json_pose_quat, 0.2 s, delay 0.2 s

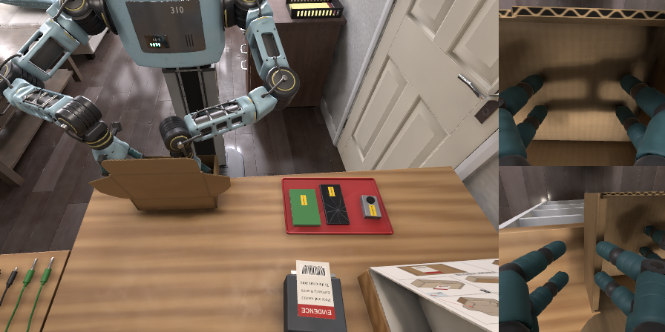R 433 -139 879, 1 15 -99, 4 99 15, 29, tips 19 -23 131, 19 22 130, -19 21 130, -19 -23 131. L 445 29 816, 0 0 -100, 2 100 0, 76, tips 19 46 131, 19 -46 131, -19 -46 131, -19 46 131. Base. Camera 893 174 1478, -61 5 -79, 8 100 0
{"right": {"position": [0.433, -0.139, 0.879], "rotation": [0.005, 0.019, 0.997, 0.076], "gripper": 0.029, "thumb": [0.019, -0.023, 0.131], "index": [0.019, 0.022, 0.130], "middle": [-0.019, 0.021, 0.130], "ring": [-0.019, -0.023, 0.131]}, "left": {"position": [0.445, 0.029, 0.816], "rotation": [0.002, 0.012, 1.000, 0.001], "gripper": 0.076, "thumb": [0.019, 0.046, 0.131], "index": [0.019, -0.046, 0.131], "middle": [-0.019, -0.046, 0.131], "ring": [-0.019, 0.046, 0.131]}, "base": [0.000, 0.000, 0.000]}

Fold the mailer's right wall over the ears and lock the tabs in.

{"right": {"position": [0.434, -0.139, 0.883], "rotation": [0.001, 0.020, 0.997, 0.068], "gripper": 0.033, "index": [0.019, 0.026, 0.133], "middle": [-0.019, 0.026, 0.133], "ring": [-0.019, -0.022, 0.131]}, "left": {"position": [0.445, 0.030, 0.822], "rotation": [0.000, 0.014, 1.000, 0.001], "gripper": 0.078, "thumb": [0.018, 0.047, 0.132], "index": [0.019, -0.046, 0.133], "middle": [-0.019, -0.049, 0.132], "ring": [-0.019, 0.049, 0.131]}}
